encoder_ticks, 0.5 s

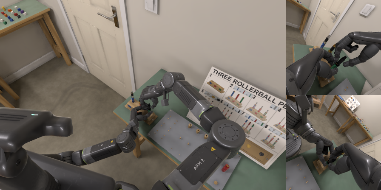R joints 94 37 -94 83 120 -62 -57, 513 -105 102, 0 -1 -100, -6 100 -1, 18, tips 15 30 124, 24 63 125, 7 63 125, -10 40 66, -21 39 59. L joints 25 -1 -58 98 -48 -68 142, 511 -101 60, 73 -61 -31, -64 -76 0, 10, tips 15 -33 124, 24 -57 125, 6 -58 126, -10 -43 56, -22 -42 51. Torso joints 244. Base. Camera 17 -259 868, 57 21 -79, 29 -96 -5
3119,2472,973,2988,3414,1339,1402,18,15,30,124,24,63,125,7,63,125,-10,40,66,-21,39,59,2332,2033,1387,3159,1500,1272,3658,10,15,-33,124,24,-57,125,6,-58,126,-10,-43,56,-22,-42,51,244,0,0,2048

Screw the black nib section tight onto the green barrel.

3113,2217,977,2624,3453,855,698,18,15,29,124,24,63,125,7,64,125,-10,41,65,-21,38,59,2333,2032,1386,3161,1500,1270,3658,0,17,-44,120,23,-53,124,6,-49,122,-10,-43,56,-22,-42,51,243,0,0,2048
